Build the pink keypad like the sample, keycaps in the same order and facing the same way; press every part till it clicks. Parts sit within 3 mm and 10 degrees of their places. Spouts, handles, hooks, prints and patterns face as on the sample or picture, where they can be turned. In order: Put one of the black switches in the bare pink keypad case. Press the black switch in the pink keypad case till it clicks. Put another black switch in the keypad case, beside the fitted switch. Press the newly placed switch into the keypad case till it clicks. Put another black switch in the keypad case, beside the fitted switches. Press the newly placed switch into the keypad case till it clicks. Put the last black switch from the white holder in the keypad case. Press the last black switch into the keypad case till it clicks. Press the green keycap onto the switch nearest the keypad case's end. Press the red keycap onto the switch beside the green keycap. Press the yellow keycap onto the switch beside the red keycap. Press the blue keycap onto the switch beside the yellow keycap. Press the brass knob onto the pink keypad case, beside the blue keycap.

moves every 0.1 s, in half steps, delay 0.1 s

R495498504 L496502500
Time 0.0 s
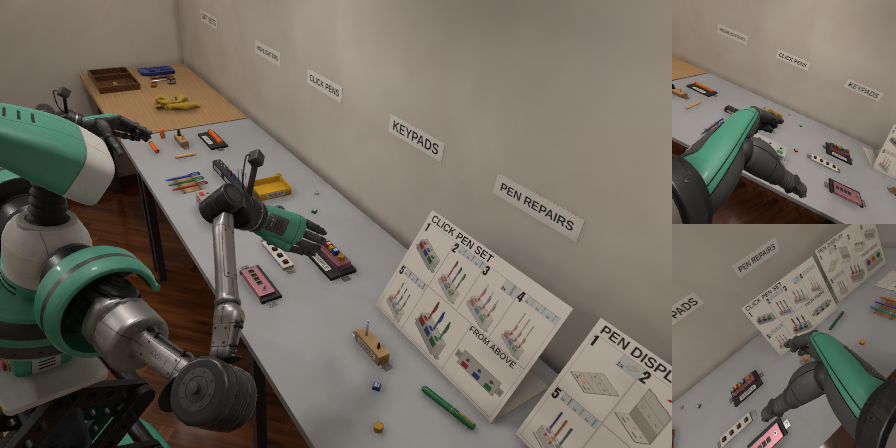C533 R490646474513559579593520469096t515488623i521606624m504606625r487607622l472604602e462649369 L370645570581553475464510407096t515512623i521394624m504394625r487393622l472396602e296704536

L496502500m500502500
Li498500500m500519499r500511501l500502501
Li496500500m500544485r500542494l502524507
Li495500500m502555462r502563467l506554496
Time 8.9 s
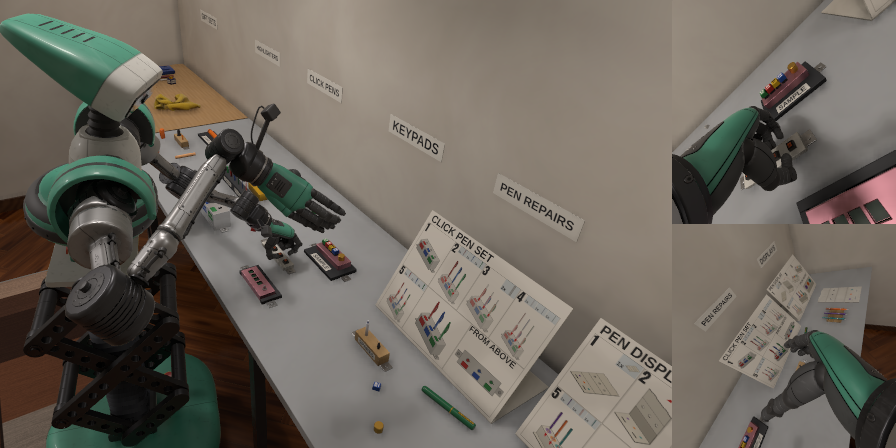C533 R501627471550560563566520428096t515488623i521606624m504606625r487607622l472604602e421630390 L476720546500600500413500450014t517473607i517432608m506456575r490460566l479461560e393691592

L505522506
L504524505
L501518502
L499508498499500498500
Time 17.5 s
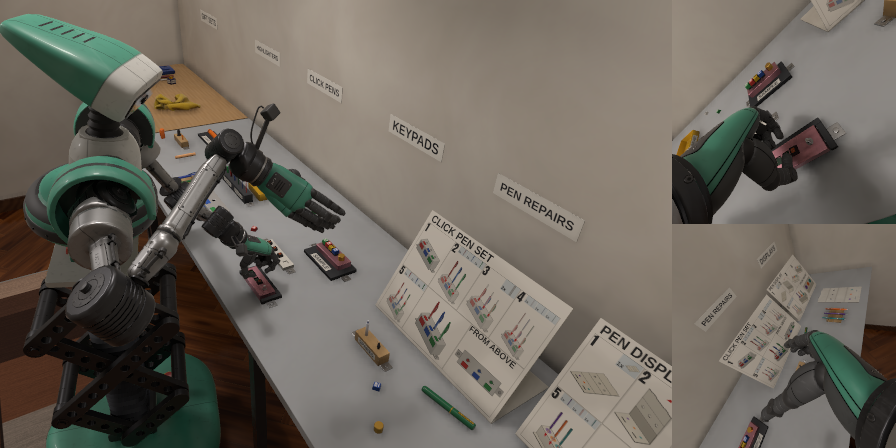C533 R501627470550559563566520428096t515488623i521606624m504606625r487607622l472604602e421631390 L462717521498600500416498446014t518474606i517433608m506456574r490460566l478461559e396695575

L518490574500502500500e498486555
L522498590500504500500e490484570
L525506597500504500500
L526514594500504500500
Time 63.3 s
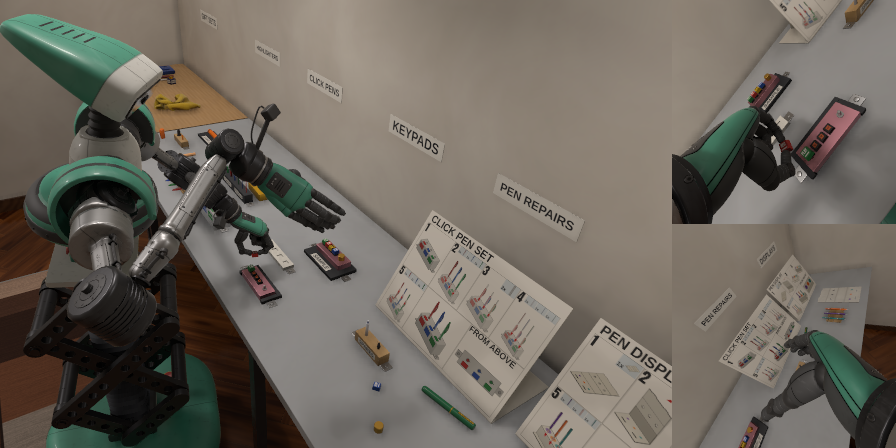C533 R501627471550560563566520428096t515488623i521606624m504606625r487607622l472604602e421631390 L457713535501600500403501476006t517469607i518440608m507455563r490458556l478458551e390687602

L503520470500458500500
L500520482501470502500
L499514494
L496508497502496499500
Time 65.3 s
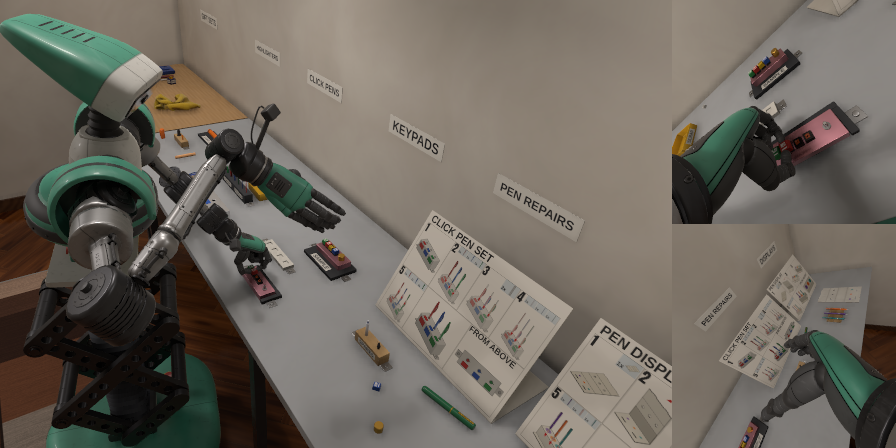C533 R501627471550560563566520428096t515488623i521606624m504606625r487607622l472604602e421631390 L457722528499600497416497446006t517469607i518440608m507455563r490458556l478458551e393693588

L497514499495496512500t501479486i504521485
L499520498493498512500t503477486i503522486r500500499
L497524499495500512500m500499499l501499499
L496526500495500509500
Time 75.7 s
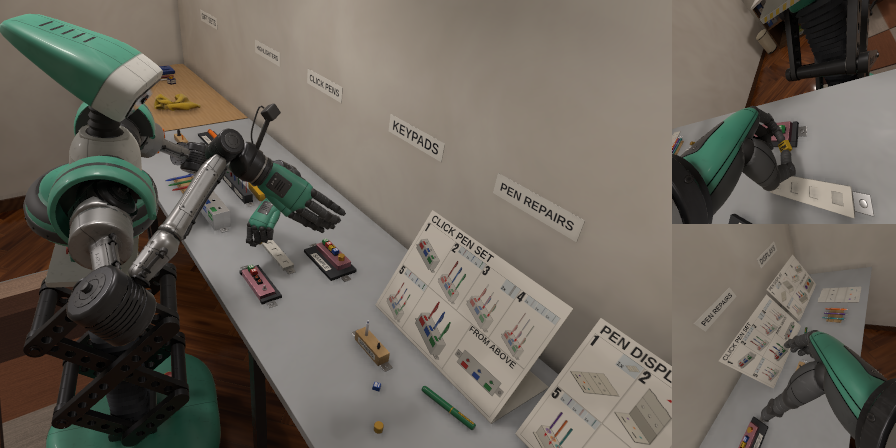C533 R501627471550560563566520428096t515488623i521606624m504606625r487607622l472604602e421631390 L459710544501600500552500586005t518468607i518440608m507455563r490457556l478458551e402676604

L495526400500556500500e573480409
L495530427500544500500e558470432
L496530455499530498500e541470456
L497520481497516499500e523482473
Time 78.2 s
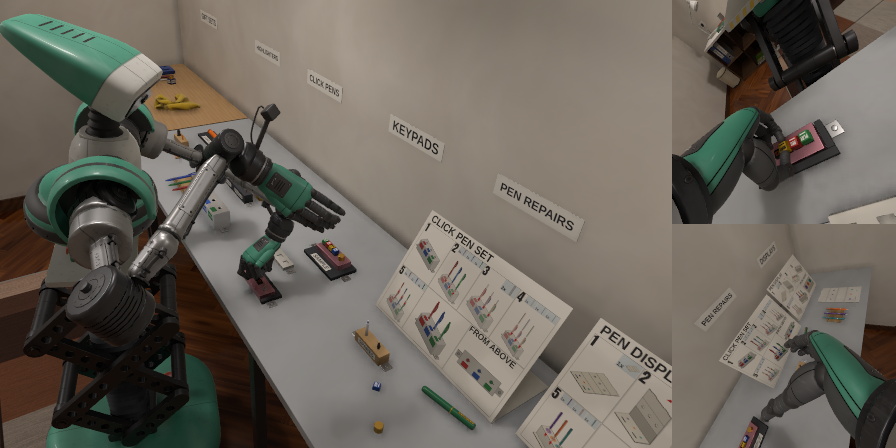C533 R501627471550559563566520428096t515488623i521606624m504606625r487607622l472604602e421631390 L460721522503600502581496559005t516468607i518440608m507455563r490457556l478458551e418670588

L497510499505506493500t502483490i504519487
L496514500508504489500t503479487i505522484
L496518502507502488500t503478487i503522485m500500499
L496522502506500490500r500500499l501500499
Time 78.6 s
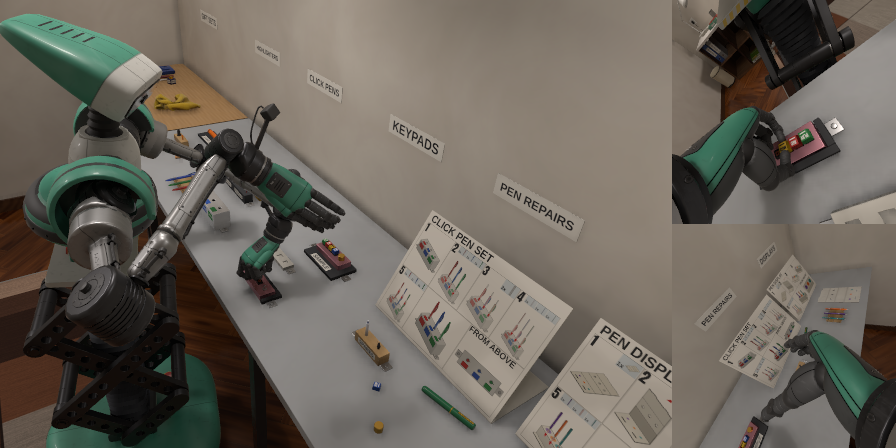C533 R501627471550559563566520428096t515488623i521606624m504606625r487607622l472604602e421631390 L460721522508600505582491556005t516468607i519440607m507455564r490457557l478458552e418669588

L496524502505500493500i504522486
Lt504477485i504522487
hold
L497524504503500501500
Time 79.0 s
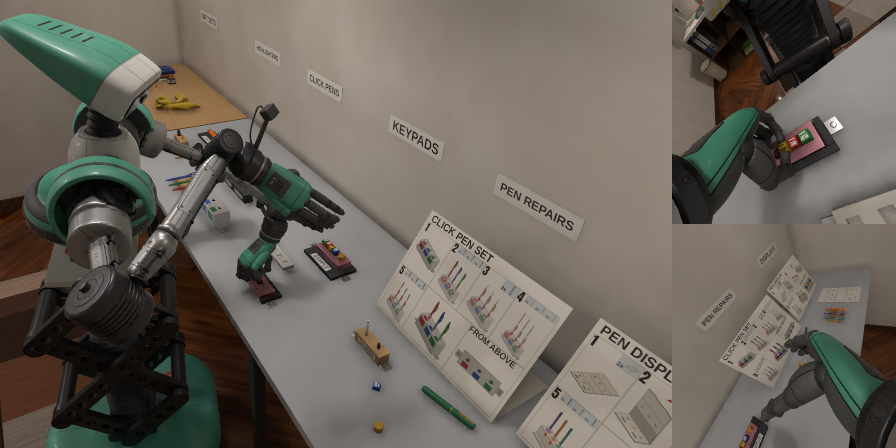C533 R500627471550559563566520428096t515488623i521606624m504606625r487607622l472604602e421631390 L460722522514599507582485556006t517469607i519441606m507455563r490457556l479458551e418669589

hold
hold
Ri499500500m500493500r500499500
Ri497500500m500467494r500480501l501492504
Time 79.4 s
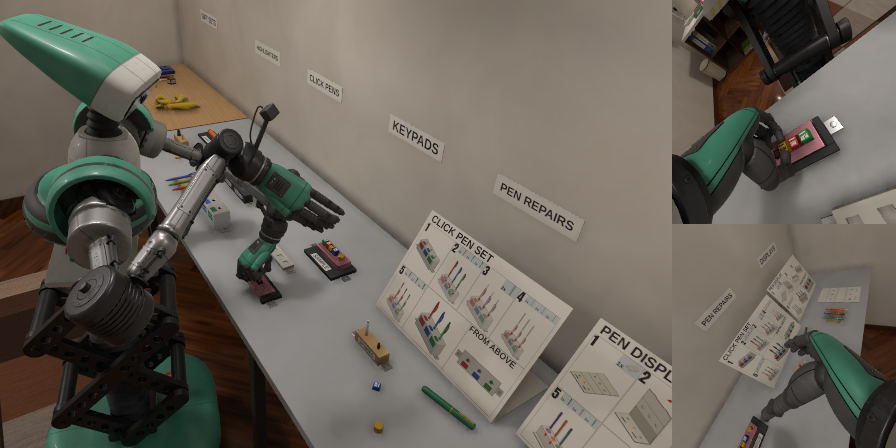C533 R500627471550559563566520428096t515488623i521606624m504606625r487607622l472604602e421631390 L460722522514599508582484555006t517469607i519441606m507455563r490457556l479458551e418669589

Ri495500500m501444473r501448487l503463506
Ri495500500m502449457r502437457l507439486
Rm501472460r502458447l506446460
Rm501492478r502486461l505473456
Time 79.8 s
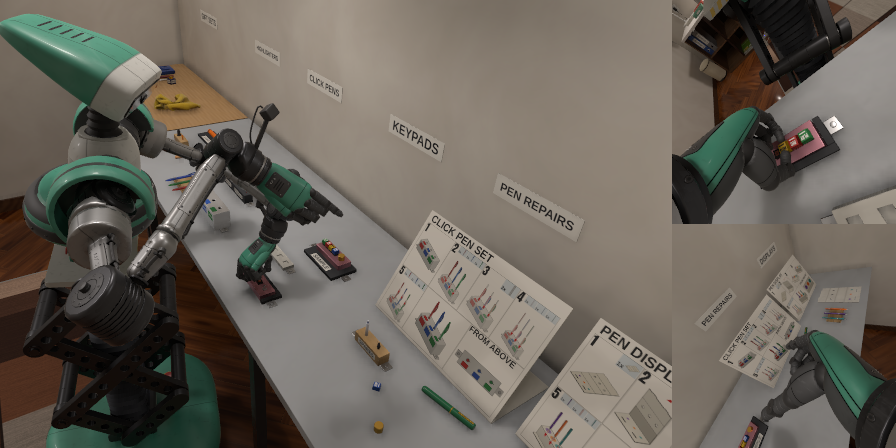C533 R500627471550559563566520428073t515488623i516605624m505547591r489545595l476552600e421631390 L460722522514599508582484555006t517469607i519441606m507455563r490457556l479458551e418669589

Rm501497492r501499487l501496474
Rm500500495r500500498l500500491
Rm500500496r500500498
Rr500500498l500500498
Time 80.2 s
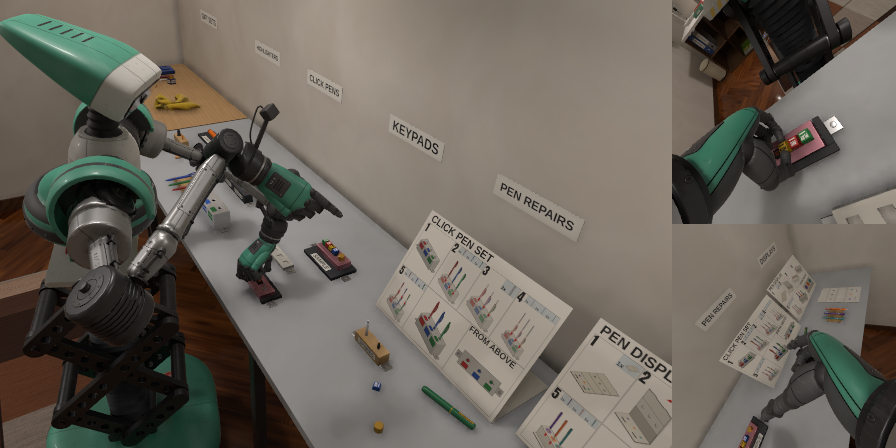C533 R500627471550559563566520428072t515488623i515605624m506543576r490540570l479538564e421631390 L460722522514599508582484555006t517469607i519441606m507455563r490457556l479458551e418669589

Rr500500498l500500498
Rr500500498
Rl500500498
hold
hold
Rl500501499
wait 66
R505522487t500503501i500492502 L500508504493500512500t503482490i503517492
R513542480t500508502i500486502 L500496504488500521500t501493497i501506498
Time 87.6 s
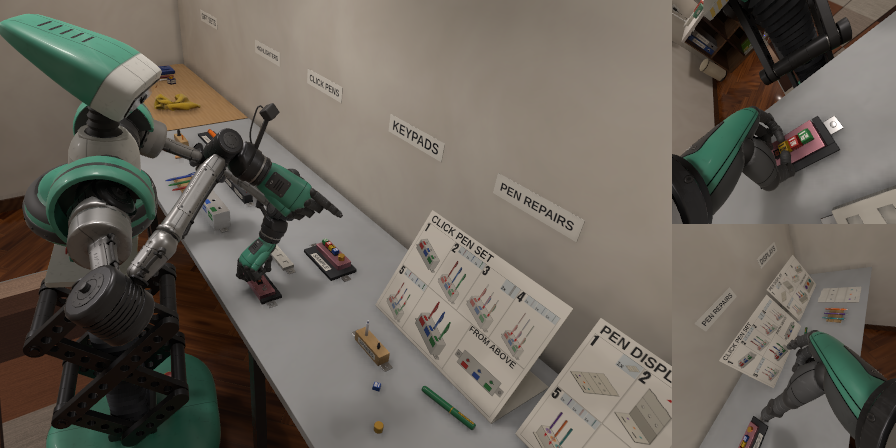C533 R500627471550559563566520428072t515488623i515605624m506543574r490540566l478539559e421631390 L460722522514599508582484555006t517469607i519441606m507455563r490457556l479458551e418669589

R525564470498498501500t500511501i500484497 L500494504491498518500t500501500i500500499
R533578462496496502500t500512501i500488494 L498492501t500502500i500499499
R540588454495494504500t500509498i500490487 L497482499t500503500i500498498
R545592451494492505500t500509493i501489486 L497472499498498501500t500504500i500497500
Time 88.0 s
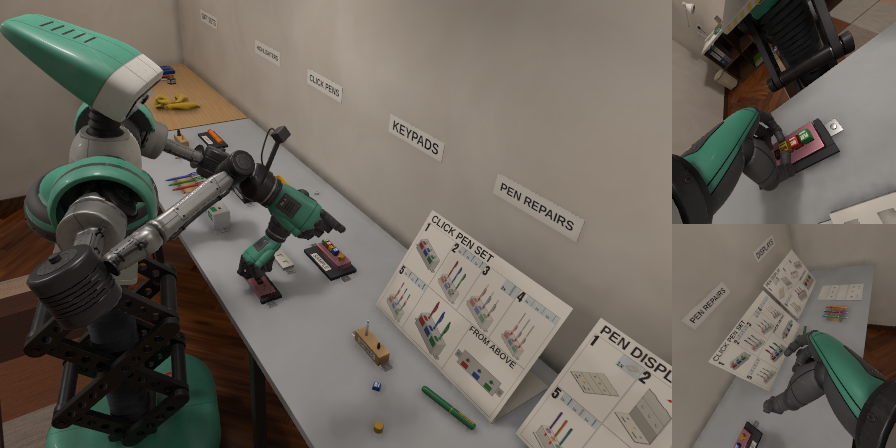C533 R506638466549561563567520428051t515499625i515587622m506543574r490540566l478539559e410619387 L460721522503600502582496557006t517469607i518440607m507455563r490457556l479458551e418670588

R551594450490490507500t500511486i501490489 L504470503497484504500t500505499i499493500m500501505r500500503l500502504
R554594451487490509500t500511484i501490495 L512470505495470507500i499494501m500502507r500501504l500501503
R552594452483488511500t501510488 L518468509490456512500i499495501m500501509r500502507l500502506
R552592452480486510500t501511494 L520464513486446513500e488498526
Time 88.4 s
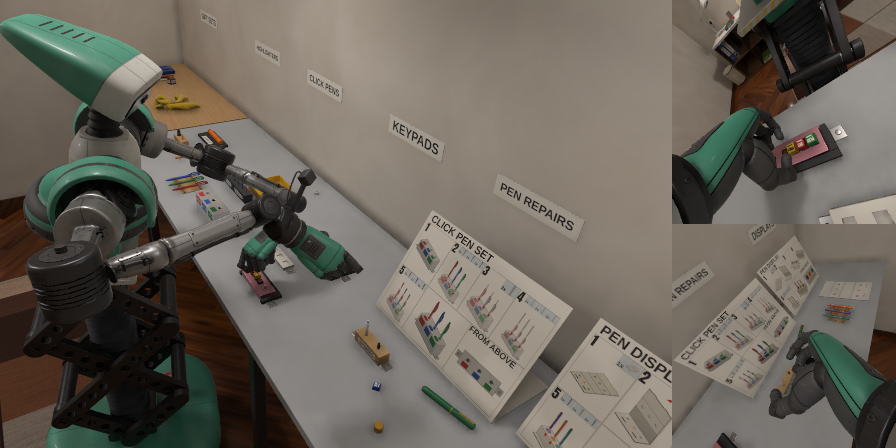C533 R517657457542567562570519432030t516513612i516574608m506543574r490540566l478539559e411618388 L461714523501600500576499565014t517474606i518434607m507457567r490458558l478460553e418669590

R550592453477482511500t500501499i501498499m500500499r500500499 L520462519486442512500m500499504r499500503l500500503
R550594456475480512500t500500499i500499500m501500500r500501500 L521460525485442510500r500500502l500500502
R545598460473480513500t500502500m501500500r500501500 L519462529484442508500r500500502
R541598466470478512500m500500501r500500501 L518464533483440506500
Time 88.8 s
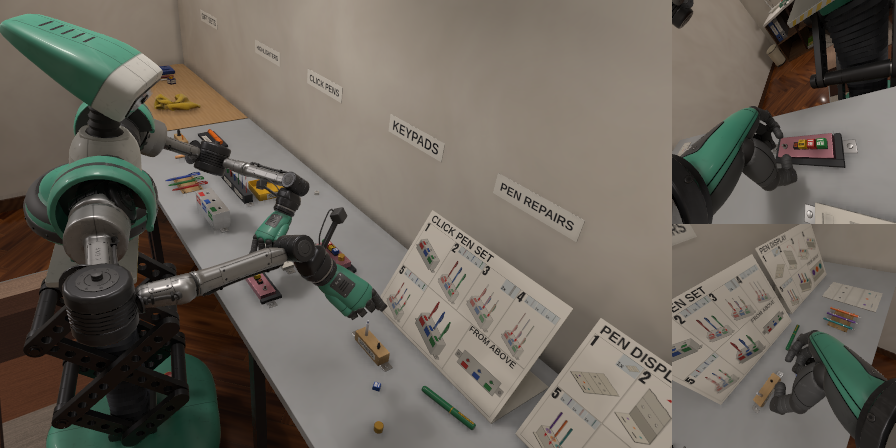C533 R528676447528579555577516438022t516519607i517569607m506543574r490540566l478539559e419631389 L466706526495599489545512589016t517475606i517432608m507456573r490459563l478460558e413669598

R534594474468478511500m499500500 L517464539481440503500l501500501
R528590480467478510500t500500499 L514466542481442503500r500501501
R522586485467478510500t500502499i500497499m500500499r500500499l501500499 L513468545482442500500
R517584489466478508500t501502500i500500499m501500500l501500500 L513470549481442498500e440502545
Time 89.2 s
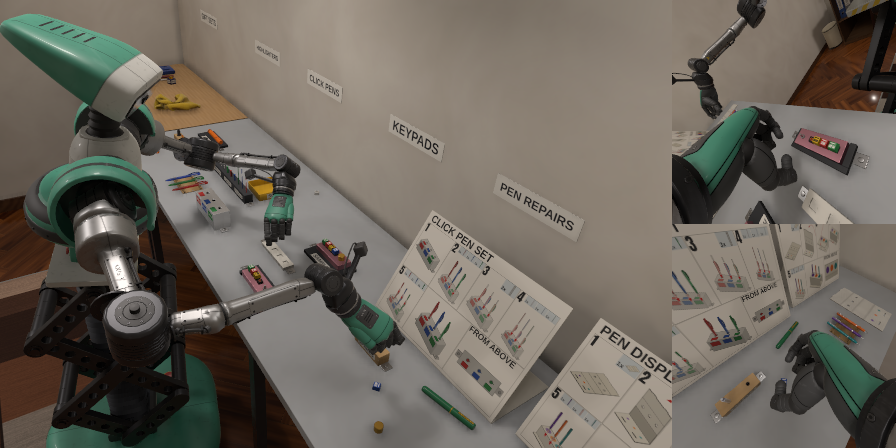C533 R535696440513591540585511448019t516523606i517569608m506543574r490540567l478539559e428648395 L470698533499597474504526597016t517475606i517432608m507456574r490459565l479461559e401672609

R513580496467478505500i500501500 L510470553482442495500
R510578497467478505500 L509472556482442495500
R506572499468478502500m499500500 L508474558483442493500
R502564499470480502500 L508476563484440490500
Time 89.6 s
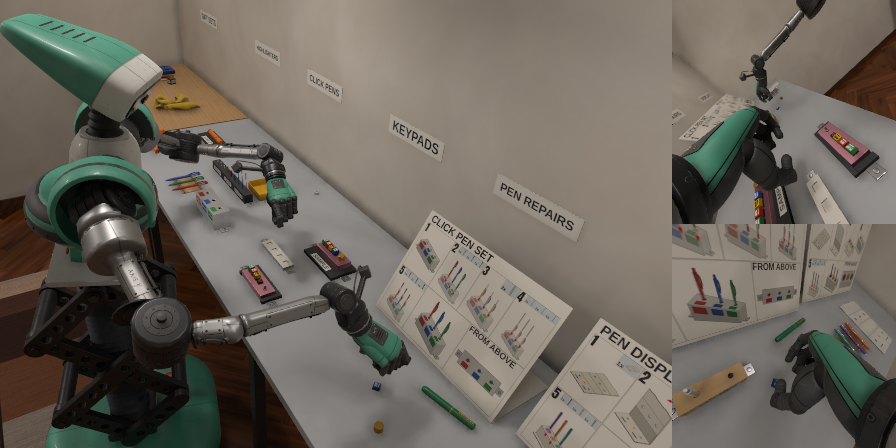C533 R538713438502598519592506461017t517524606i517569608m507543574r490540566l479539559e434656402 L474691544514593465466538586016t517475606i517432608m507456574r490460566l479461559e386671620

R498550501476484501500 L506476566486440489500
R498536501484490499500 L505478569485440487500
L505478573487442486500
R497508499497498499500 L502480577488442486500
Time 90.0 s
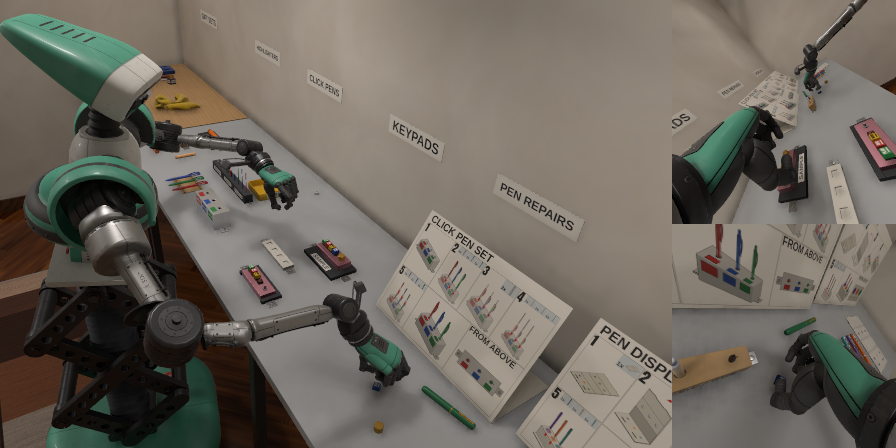C533 R539724438499600501596501472017t517525606i517570608m506543574r490540566l479539559e436660406 L476685558536587466437550560016t517475606i517432608m507456574r490460566l479461559e368666628

L502480581489442483500
L500482587491442482500
L500484596494440483500
R495500498 L497486604496440482500
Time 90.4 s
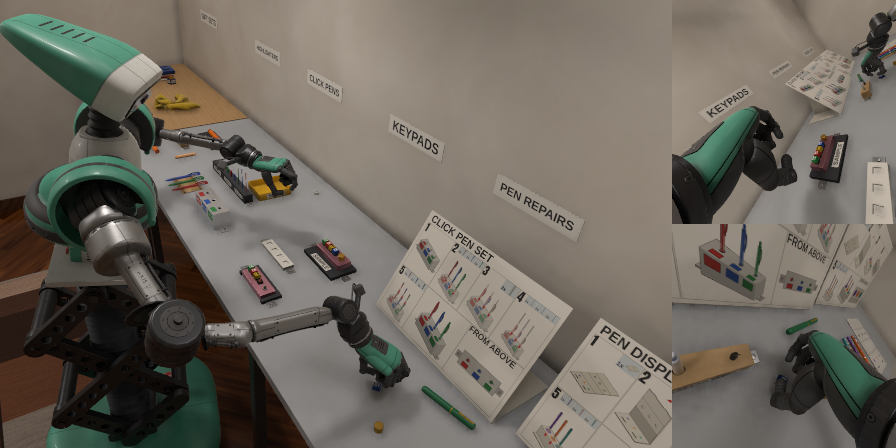C533 R539725438500600500596500473017t517525606i517570608m506543574r490540566l479539559e437661406 L478680575557579479426561529016t517475606i517432608m507456574r490460566l479461559e354665629

L495490609498444483500
L493496613499450485500
R497500499 L488500613501456488500
L482506613502462490500
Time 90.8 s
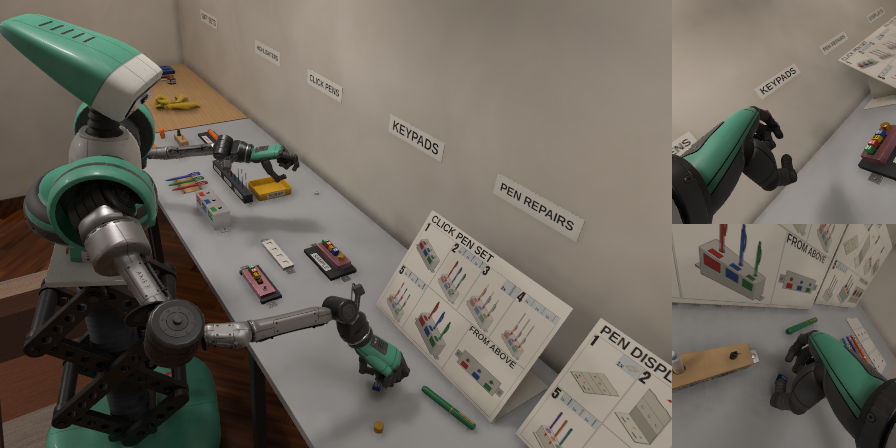C533 R539725437500600500596500473017t517525606i517570608m506543574r490540566l479539559e436661406 L478677597570571501429570500016t517475606i517432608m507456574r490460566l479461559e344680616

L476512610501468493500
L468518607501474493500
L457526594500482496500
L449534578501488497500
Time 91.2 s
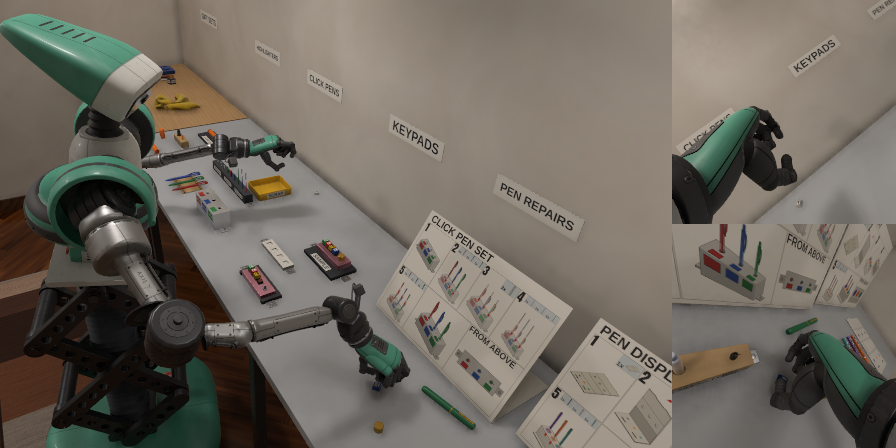C533 R539725438500600500596500473017t517525606i517570608m506543574r490540566l479539559e436661406 L474678620573566518435575485016t517475606i517432608m507456574r490460566l479461559e338685609

L449534550501492497500
L455528522
L473516504500498500500
hold
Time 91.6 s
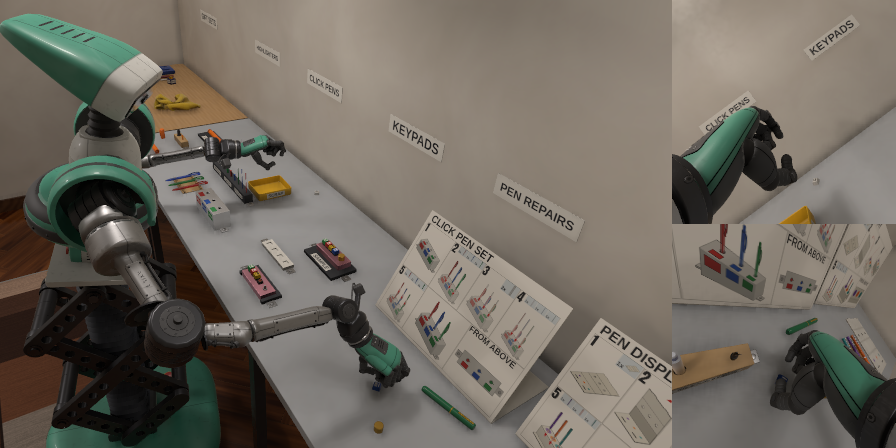C533 R539725438500600500596500473017t517525606i517570608m506543574r490540566l479539559e436661406 L464684632573565522438576482016t517475606i517432608m507456574r490460566l479461559e328684605

L497502499
hold
hold
hold
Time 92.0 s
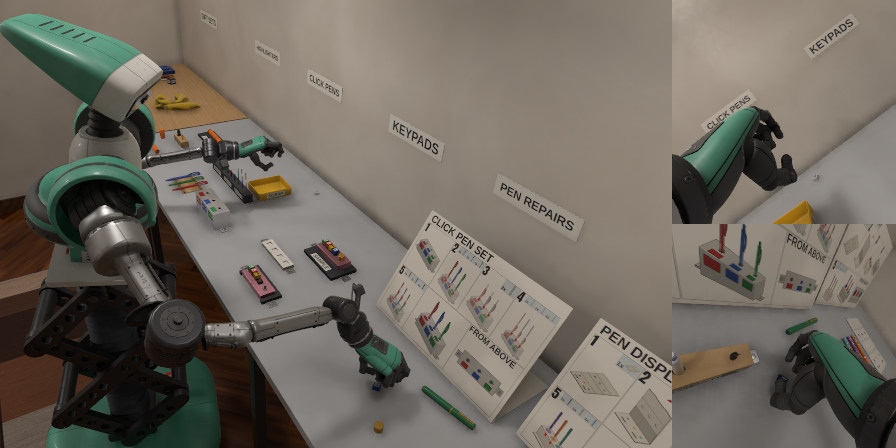C533 R539725438500600500596500473017t517525606i517570608m506543574r490540566l479539559e436661406 L463685632572565522437576482016t517475606i517432608m507456574r490460566l479461559e327684604

R495500498
R494502496
R494502496
hold
hold
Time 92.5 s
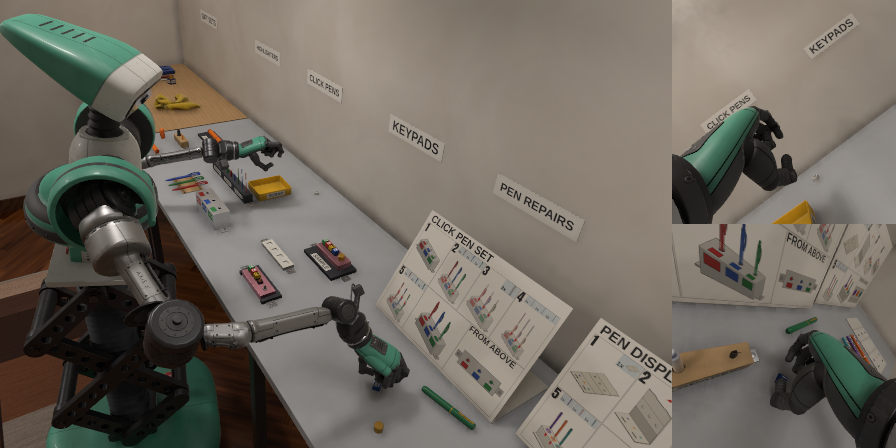C533 R538725437500600500596500473017t517525606i517570608m506543574r490540566l479539559e436661406 L464685632572565522437576482016t517475606i517432608m507456574r490460566l479461559e327684604

R490502494500502500500
R483504488
R480504486
R480504486499502498500
R485502492
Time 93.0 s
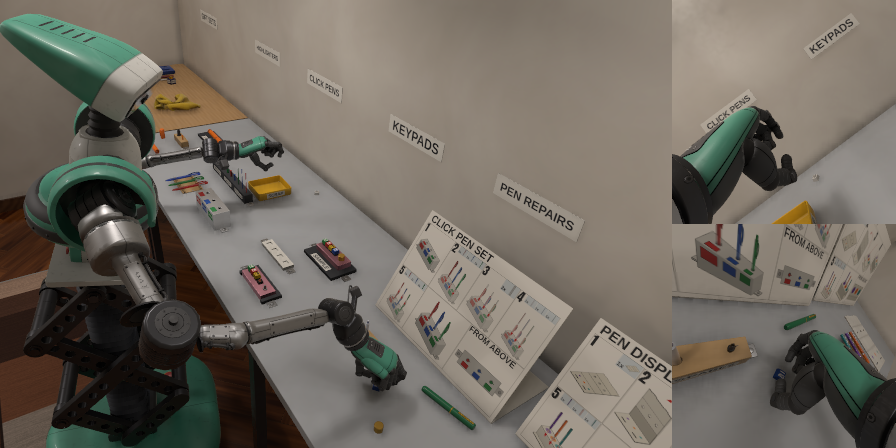C533 R536725436500600500596500472017t517525606i517570608m506543574r490540566l479539559e435660404 L464685632572565522437576482016t517475606i517432608m507456574r490460566l479461559e327684604

hold
hold
hold
R504512498t500505500i500495500
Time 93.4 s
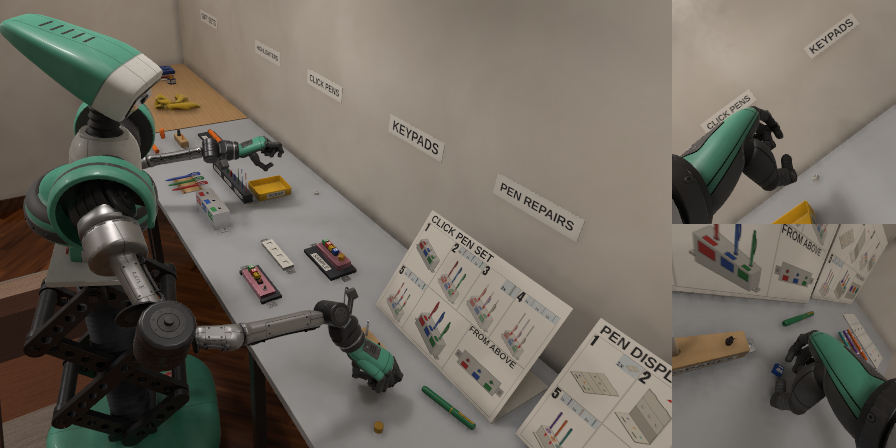C533 R535725435500600500596500472017t517525606i517570608m506543574r490540566l479539559e433659403 L464685632572565522437576482016t517475606i517432608m507456574r490460566l479461559e327684604

R507524496501500502500
R505526497i501495500
R501518497i501495500
R497510499t500501500i501495500
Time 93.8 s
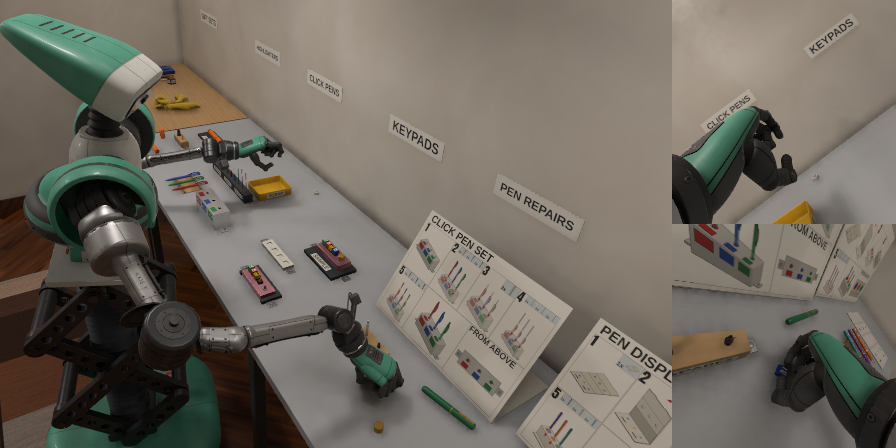C533 R536729434499600500596501472010t517529607i518565608m506543574r490540566l479539559e435661405 L464685632572565522437576482016t517475606i517432608m507456574r490460566l479461559e327684604

Rt500501500i500495500
Rt500503500i500495500
Rt500503500i500495500
Ri500497500
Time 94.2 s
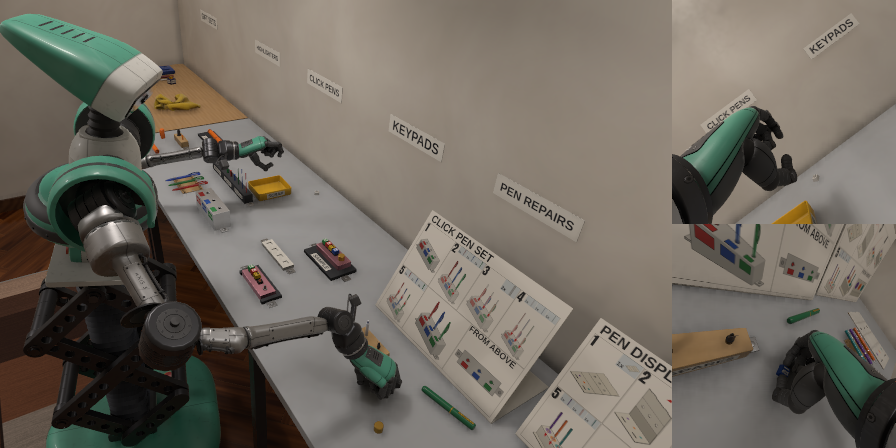C533 R536730435499600500596501472005t517531607i518560609m506543574r490540566l479539559e435661405 L463685632572565522437576482016t517475606i517432608m507456574r490460566l479461559e327684604

Rt501501499i501497498
R497500499t501504497i501495496m500500498r500500498l500500498
R497486499499502498500t501506497i502494496m501500497r500500497
R494470501501508497500l501500497
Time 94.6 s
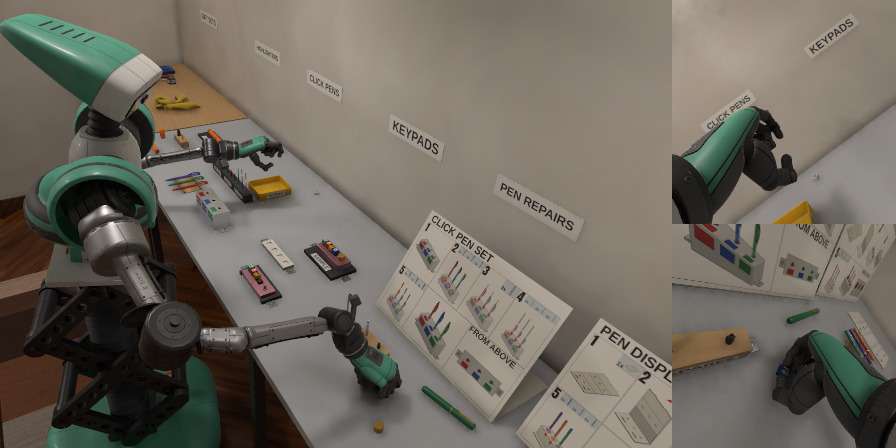C533 R537730435499600500596501472005t518531607i518560608m506543573r490540565l479539558e435661405 L464685632572565522437576482016t517475606i517432608m507456574r490460566l479461559e327684604

R480450514500522496500m500500497r500500497
R466440530500538491500m500500497r500500497l501500498
R448438548501550484500i500493496m500500497l500500498
R436446560504554480500m500500497r500500497l500500498 L496502500
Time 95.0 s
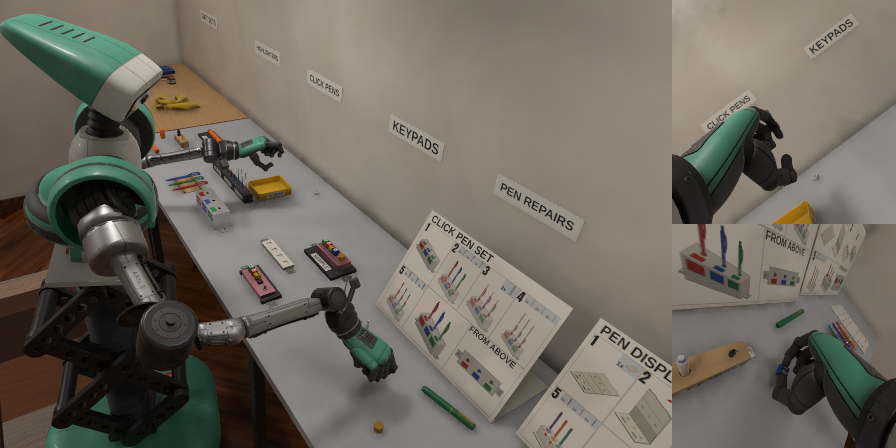C533 R533719439505600499589496454004t518532607i519560608m506543569r490540561l479540555e434659403 L464685632572565522437576482016t517475606i517432608m507456574r490460566l479461559e327684604

R428456571507556479500
R427462574511556477500m500500497r500501497l500501498e525534541
R426470576514556478500e536526547
R426476576517556480500e545516551
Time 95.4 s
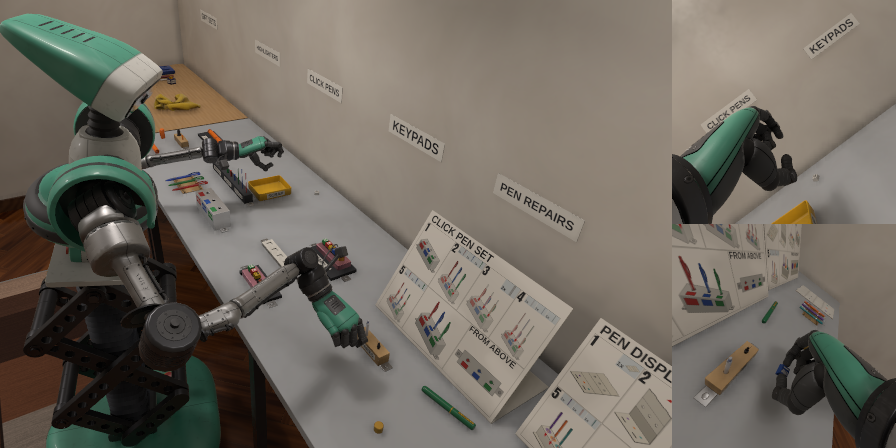C533 R519710453521598500563486423005t518532607i518560608m506543566r491540558l479540553e435662406 L463685632572565522437576482016t517475606i517432608m507456574r490460566l479461559e327684604

R424482577522556485500m500501498r499501498l500501498e549514559
R425484579523554489500e552502561
R434490570522546496500e565466555
R446494558519538502500m500501499r500502499e568436547
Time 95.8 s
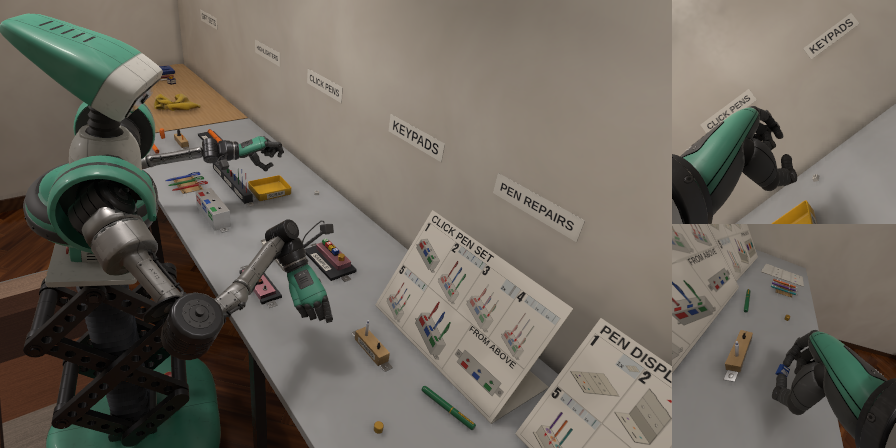C533 R505706469533594504528494404005t518532607i518560608m506544563r490541556l478541551e442663414 L463685632572565522437576482016t517475606i517432608m507456574r490460566l479461559e327684604

R452496548517536503500e560432544
R445496556520540508500e554440556
R434500566522548514500e550454567
R430502575521552521500e544474576
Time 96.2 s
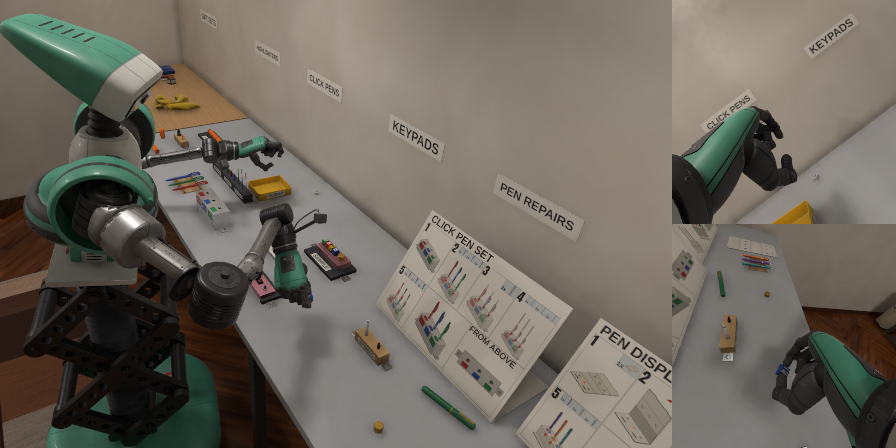C533 R495705481532594508501508400006t518532607i518560608m506545563r490543556l478541551e453651421 L463685632572565522437576482016t517475606i517432608m507456574r490460566l479461559e327684604

R428506580519554524500e539482579
R430510579514554529500e534482583
R431512578510554529500e530478583
R431516578505556529500e524480586
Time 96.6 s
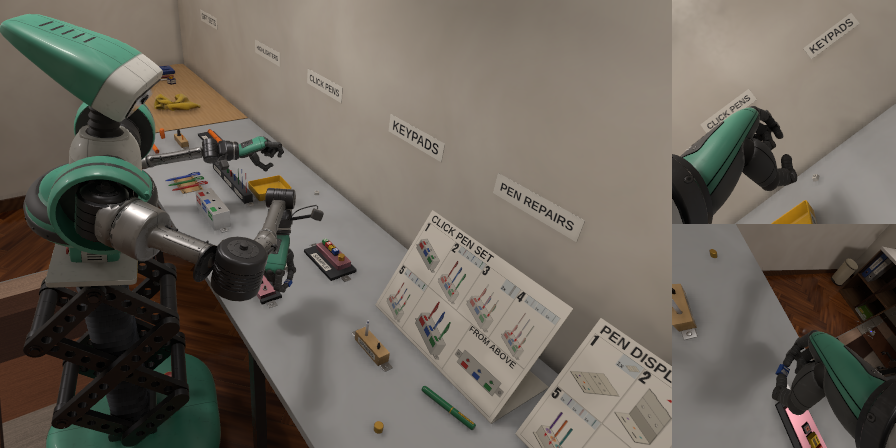C533 R480707497520598508462515409006t518532607i518560608m506545563r490543556l478541551e460646435 L463685632572565522437576482016t517475606i517432608m507456574r490460566l479461559e327684604

R430520579501556529500t499505497e519482589
R433526577499556525500e513490585
R439532572496554520500e506512575
R451538555495544513500e499530558
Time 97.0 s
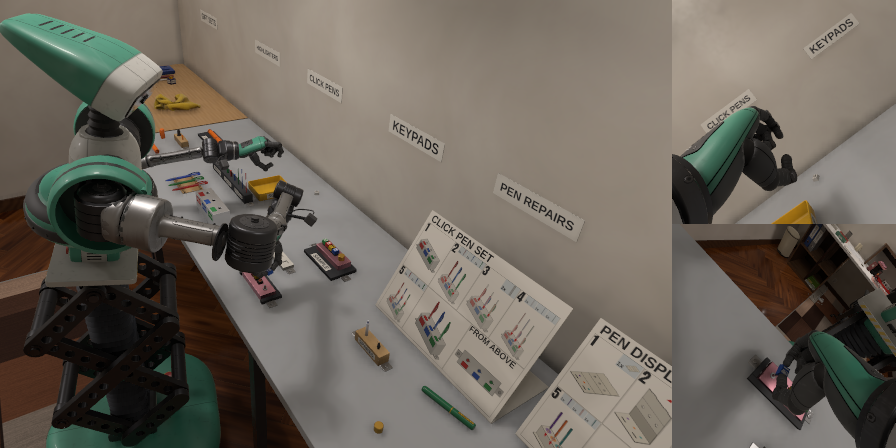C533 R467711513505600503428506431006t518532607i518560608m506545563r490543556l478541551e464641450 L463685632572565522437576482016t517475606i517432608m507456574r490460566l479461559e327684604

R466540535497534508500
R482528518500520504500
hold
hold
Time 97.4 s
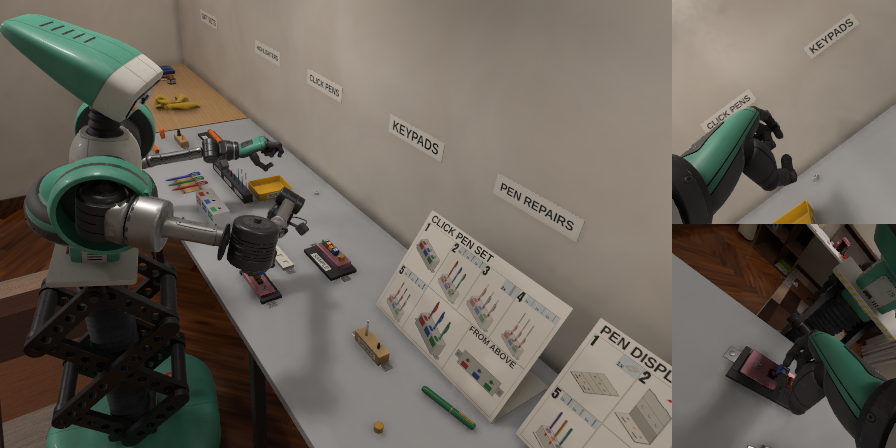C533 R461717519500600500415500447006t518532607i518560608m506545563r490543556l478541551e464646457 L463685632572565522437576482016t517475606i517432608m507456574r490460566l479461559e327684604

hold
R497516495503502496500
R496530493505504493500
R496530493504504494500
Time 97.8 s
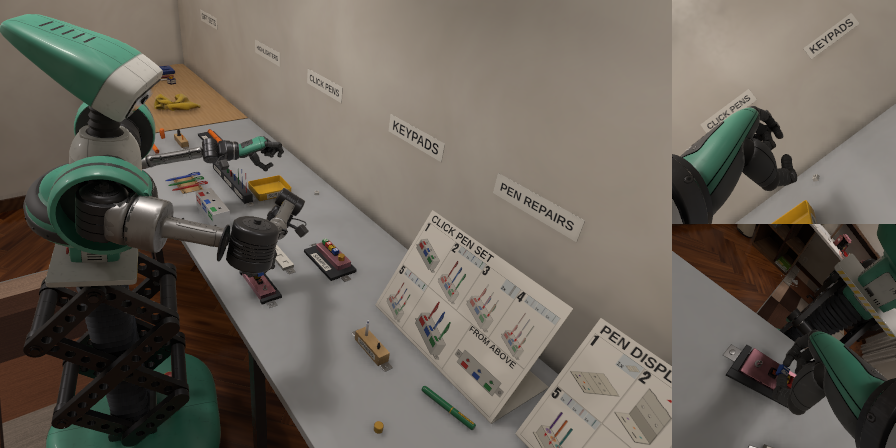C533 R461719519501600501415502448006t518532607i518560608m506545563r490543556l478541551e464647456 L463685632572565522437576482016t517475606i517432608m507456574r490460566l479461559e327684604

R496518497
R498512501
R498508501
hold
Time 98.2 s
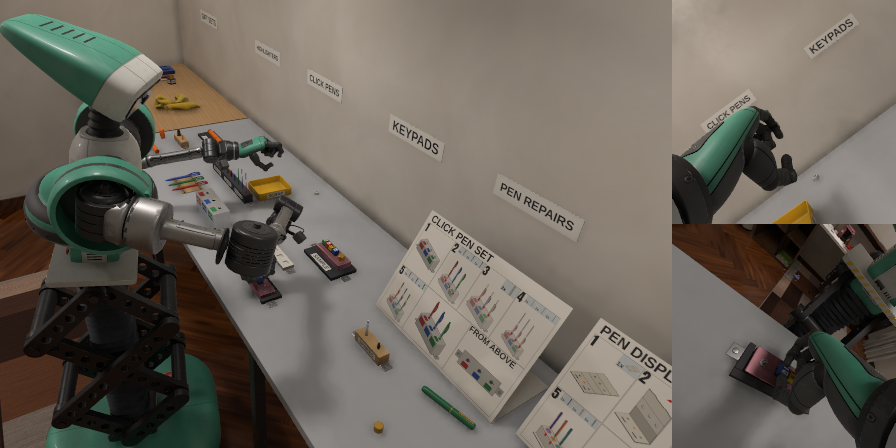C533 R461723518503600502414504449006t518532607i518560608m506545563r490543556l478541551e463648455 L463685632572565522437576482016t517475606i517432608m507456574r490460566l479461559e327684604

hold
R496508500503502496500t499511493i502488494m500500501r500500501l500500501
R496512500505504491500t501518489i504482489
R496516500507504488500t501521486i504479486
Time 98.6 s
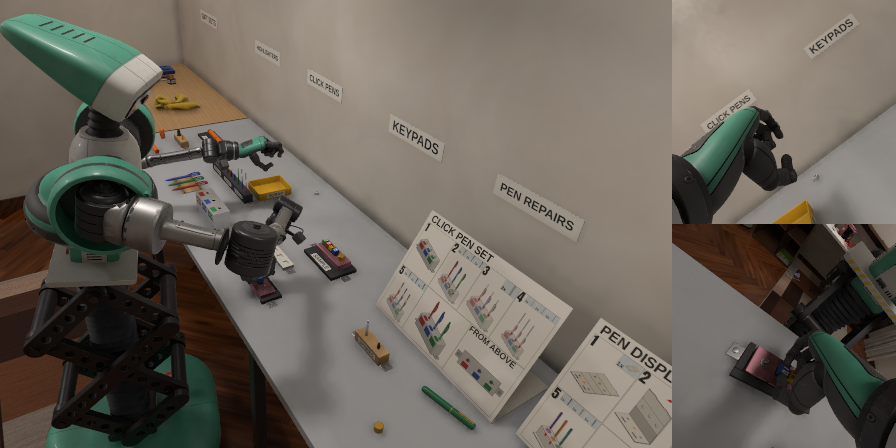C533 R461723518505600503414506450006t518532607i518560608m506545563r490543556l478541551e463648455 L463685632572565522437576482016t517475606i517432608m507456574r490460566l479461559e327684604

R496522500507502488500
R497526499506500490500t501522486i504479487m500500499r500500499l500500499
R497528499504500494500t502522487
R497526499503500496500
